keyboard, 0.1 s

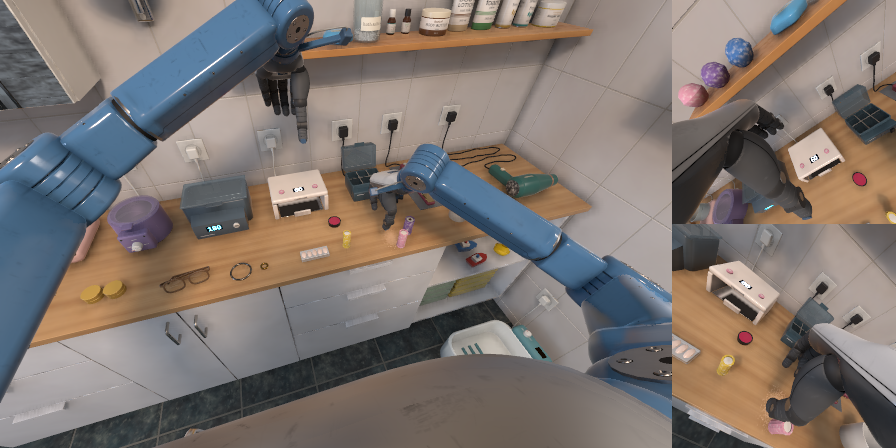R 138 581 608, 1 100 0, -29 0 96, 44, tips 21 22 176, 21 112 178, 9 62 105, -14 57 94, -30 56 85. L -104 318 687, 0 100 0, 28 0 -96, 136, tips 22 15 175, 30 -149 177, 6 -149 178, -18 -150 173, -40 -147 146. Camera 692, 0 72 70, 100 0 0

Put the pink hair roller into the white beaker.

R> x1
